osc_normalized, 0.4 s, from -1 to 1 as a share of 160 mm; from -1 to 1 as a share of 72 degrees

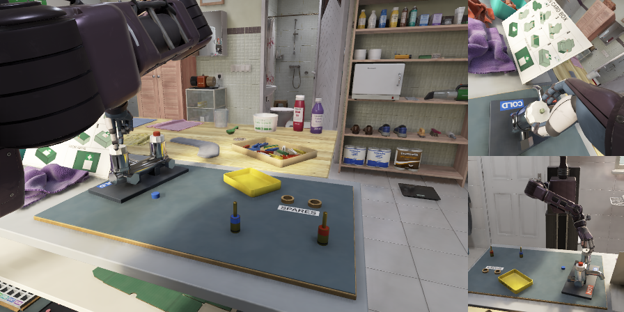R 543 137 952, 0 0 -100, 86 50 0, 45, tips 12 10 104, 20 68 105, 5 69 105, -8 34 56, -18 32 50. Base. Camera -114 -383 1155, 92 26 -30, 27 -96 -1

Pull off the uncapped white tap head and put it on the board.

[0.002, 0.005, -0.049, 0.000, 0.000, 0.000, 0.41, 0.007, 0.072, -0.009, -0.002, -0.042, -0.002, 0.000, -0.048, -0.008, 0.000, -0.003, -0.007, -0.001, 0.000, -0.006, 0.000, 0.000, 0.000]
